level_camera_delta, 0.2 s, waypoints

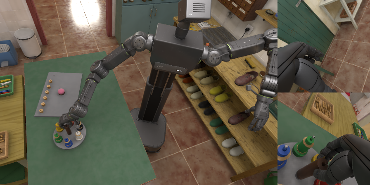R -313 1037 484, 0 100 0, -100 0 -4, 19, tips 13 24 104, 21 55 106, 5 56 105, -8 36 47, -18 35 42. L 640 713 419, 0 100 0, 18 0 98, 81, tips 13 10 103, 18 -89 104, 3 -90 105, -11 -90 102, -24 -88 86. Base. Camera 1156, 10 79 60, 99 -12 0

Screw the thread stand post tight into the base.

R500500500500493500501t500499500i500501500m500501500r500500500l500500500 L500500501500500500500 B500500500
